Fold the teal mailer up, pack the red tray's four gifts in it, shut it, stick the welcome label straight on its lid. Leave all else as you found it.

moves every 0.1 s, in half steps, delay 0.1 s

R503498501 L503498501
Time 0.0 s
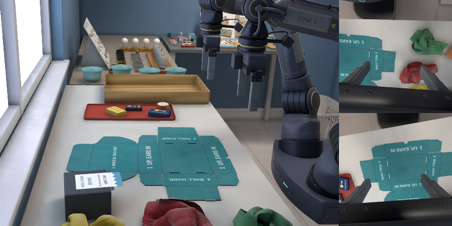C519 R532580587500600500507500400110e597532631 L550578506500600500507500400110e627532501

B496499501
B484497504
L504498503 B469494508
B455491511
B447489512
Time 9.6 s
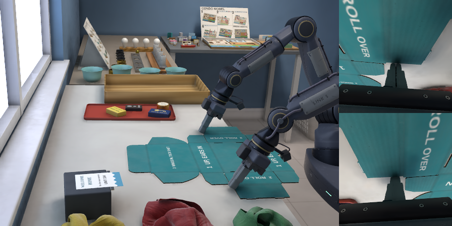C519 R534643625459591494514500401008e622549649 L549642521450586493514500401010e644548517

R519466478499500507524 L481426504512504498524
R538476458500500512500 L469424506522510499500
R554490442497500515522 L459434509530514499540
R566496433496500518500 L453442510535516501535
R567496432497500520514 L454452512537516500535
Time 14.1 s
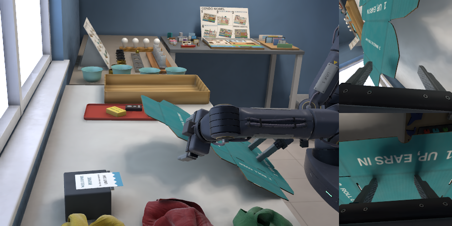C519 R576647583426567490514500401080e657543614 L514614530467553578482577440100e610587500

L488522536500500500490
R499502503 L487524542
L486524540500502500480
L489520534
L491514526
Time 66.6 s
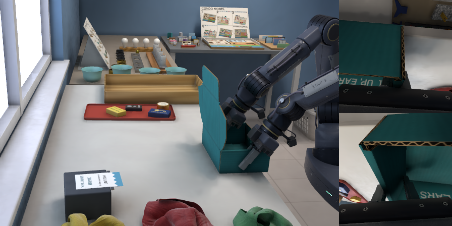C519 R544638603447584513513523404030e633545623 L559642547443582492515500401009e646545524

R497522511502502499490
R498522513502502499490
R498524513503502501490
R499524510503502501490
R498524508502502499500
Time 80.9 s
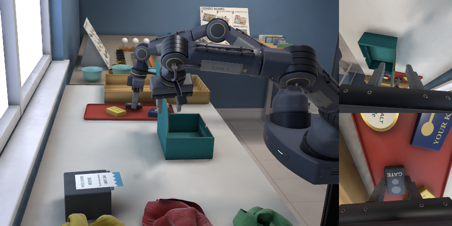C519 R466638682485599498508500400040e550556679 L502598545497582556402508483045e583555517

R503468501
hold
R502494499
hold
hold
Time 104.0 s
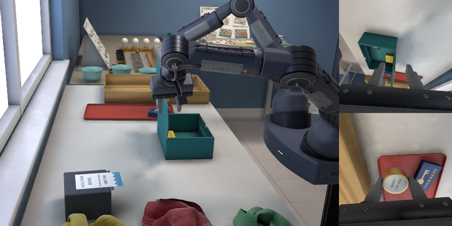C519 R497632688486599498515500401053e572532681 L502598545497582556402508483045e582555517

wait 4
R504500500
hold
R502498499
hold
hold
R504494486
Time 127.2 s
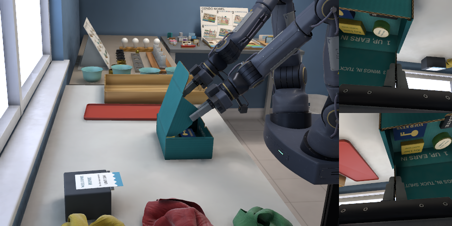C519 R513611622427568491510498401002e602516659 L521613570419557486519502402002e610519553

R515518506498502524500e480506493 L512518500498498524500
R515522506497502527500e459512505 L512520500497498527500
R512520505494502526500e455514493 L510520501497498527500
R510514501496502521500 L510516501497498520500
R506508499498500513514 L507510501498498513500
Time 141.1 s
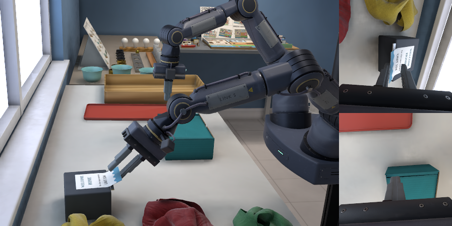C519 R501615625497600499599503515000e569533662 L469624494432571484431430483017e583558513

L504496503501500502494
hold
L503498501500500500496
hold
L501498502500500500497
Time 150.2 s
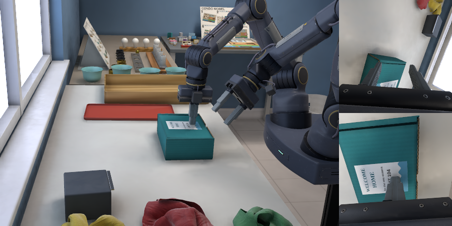C519 R524628597497600499599503515000e573531647 L542610567436571469437429469060e623517544

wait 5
L500498500
hold
L502498499
hold
hold
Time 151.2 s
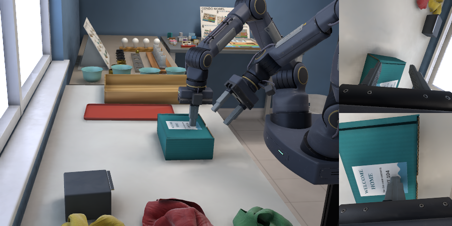C519 R524628597497600499599503515000e573531647 L542610567436571469437429469060e623517544

R503494501500500500509
R502480503500500500530
R501458511
R503444521498500501540
R506444543500500500540
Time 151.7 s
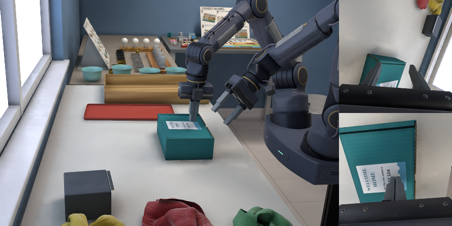C519 R524621599497600499599503515015e576529650 L542610567436571469437429469060e623517544

R509448564500500500540
R509456573500500500531 L501500502
R509460573
R506470556
R505480534
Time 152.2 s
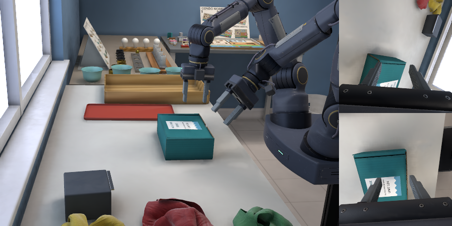C519 R526610615497600499599504515060e583523663 L542610567436571469437429469060e623517544

R504490516
hold
hold
hold
hold
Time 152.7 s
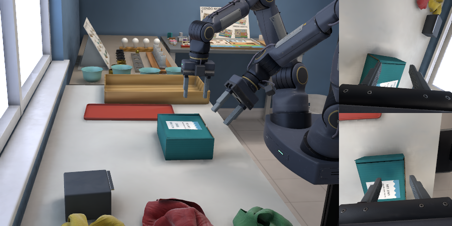C519 R526609617497600499599503515060e584522665 L542610567436571469437429469060e623517544

hold
hold
hold
hold
hold
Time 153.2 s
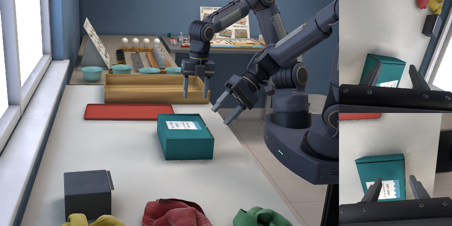C519 R526609617497600499599503515060e584522665 L542610567436571469437429469060e623517544

done
